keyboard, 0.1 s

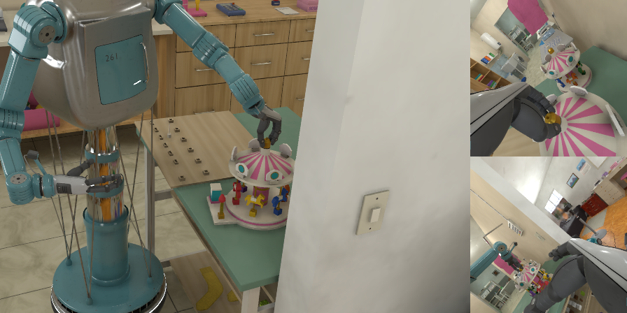R -308 841 1348, 66 -6 75, 76 2 -66, 96, tips 15 -12 123, 21 106 124, 4 106 125. L 158 828 1550, -1 100 0, -76 0 -65, 20, tips 15 -28 124, 21 -63 125, 4 -64 125. Base. Camera 1084, 4 50 87, 100 -7 0

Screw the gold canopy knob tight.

L> s1 e4 x16
